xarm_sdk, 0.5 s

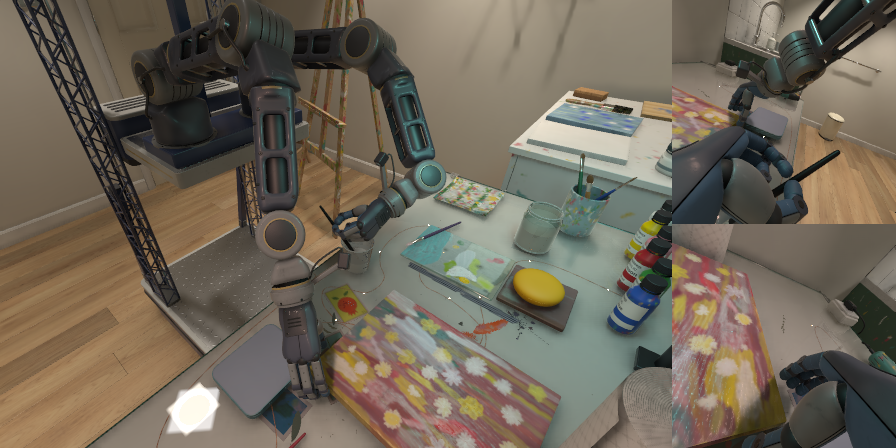R 840 -310 25, 18 17 -97, 66 -75 -1, 66, tips 13 0 104, 18 79 105, 3 79 105, -10 79 102. L 686 -104 102, -79 -47 -39, -53 84 7, 2, tips 14 -26 90, 16 -45 92, 5 -38 53, -9 -36 47. Camera 1047 -514 519, -52 61 -60, 76 65 0
right.set_servo_cartesian([840.1, -310.0, 24.9, -179.7, -14.2, 41.4])
right.set_gripper_position(692)
right.move_thumb(12.5, 0.4, 104.2)
right.move_index(17.6, 78.6, 105.0)
right.move_middle(3.4, 78.8, 105.2)
right.move_ring(-10.4, 79.3, 102.2)
left.set_servo_cartesian([686.1, -104.0, 101.5, 169.4, -66.5, -138.1])
left.set_gripper_position(26)
left.move_thumb(14.3, -26.0, 90.3)
left.move_index(16.4, -44.6, 91.8)
left.move_middle(5.5, -37.6, 53.1)
left.move_ring(-8.5, -35.7, 46.5)

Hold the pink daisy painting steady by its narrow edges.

right.set_servo_cartesian([841.3, -310.1, 15.7, -179.8, -14.2, 41.4])
right.set_gripper_position(695)
right.move_thumb(12.7, 0.5, 104.3)
right.move_index(17.6, 79.4, 105.1)
right.move_middle(3.4, 78.4, 105.4)
right.move_ring(-10.5, 79.7, 102.2)
left.set_servo_cartesian([687.7, -103.3, 98.3, 176.0, -48.3, -145.5])
left.set_gripper_position(153)
left.move_thumb(14.0, -20.2, 90.5)
left.move_index(13.7, -58.7, 91.5)
left.move_middle(5.5, -36.7, 61.6)
left.move_ring(-8.5, -33.8, 54.0)
